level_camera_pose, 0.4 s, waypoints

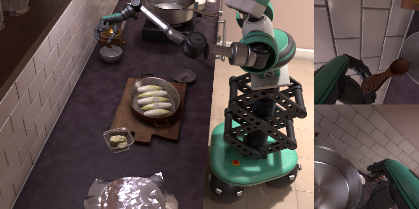R 182 890 2199, -34 94 11, -89 -35 29, 96, tips 15 -12 123, 21 106 124, 4 106 125, -13 107 122, -28 104 102. L -217 1021 1771, -26 66 -71, 96 6 -29, 32, tips 15 -23 124, 24 -69 125, 6 -71 125, -10 -43 56, -22 -42 51. Camera 1176, 2 62 79, 100 -3 0
R546723800466594511411465529096t500500500i500500500m500500500r500500500l500500500 L446755693474566429596506471032t500500500i500500500m500500500r500500500l500500500

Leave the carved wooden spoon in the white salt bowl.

R546723799 L446767695479567429597504474017t501489497i499505499m500507498r500501501l501501501
